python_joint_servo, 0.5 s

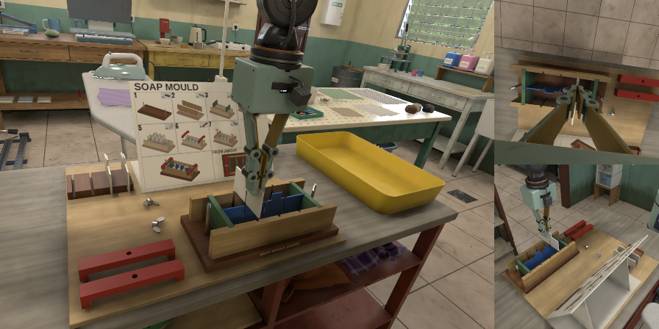R joints 21 45 82 0 53 68, 867 -327 171, 0 0 -100, -100 -1 0, 3. Torso joints 155. Camera 562 -785 484, 46 77 -45, 88 -46 13
arm.servo_j([0.371, 0.793, 1.424, -0.004, 0.920, 1.194])
arm.gripper.move(0.003)
torso.move(0.155)

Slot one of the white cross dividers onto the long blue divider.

arm.servo_j([0.375, 0.807, 1.420, 0.009, 0.917, 1.182])
arm.gripper.move(0.000)
